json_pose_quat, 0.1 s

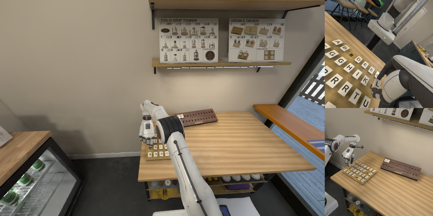R 603 204 83, 0 6 -100, -100 -5 0, 16, tips 21 40 176, 21 94 178, 9 62 92, -14 58 82, -30 58 74. Base. Camera 31 152 805, 82 -6 -57, -7 -100 0
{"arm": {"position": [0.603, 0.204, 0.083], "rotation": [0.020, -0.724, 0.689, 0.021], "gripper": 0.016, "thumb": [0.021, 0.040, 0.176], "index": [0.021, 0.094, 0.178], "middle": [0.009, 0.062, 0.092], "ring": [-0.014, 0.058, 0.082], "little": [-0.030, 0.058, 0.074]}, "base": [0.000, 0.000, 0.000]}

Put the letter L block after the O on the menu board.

{"arm": {"position": [0.618, 0.185, 0.101], "rotation": [0.113, -0.766, 0.627, 0.085], "gripper": 0.002, "thumb": [0.022, 0.052, 0.173], "index": [0.023, 0.082, 0.175], "middle": [0.009, 0.063, 0.089], "ring": [-0.015, 0.060, 0.080], "little": [-0.030, 0.059, 0.072]}, "base": [0.000, 0.000, 0.001]}
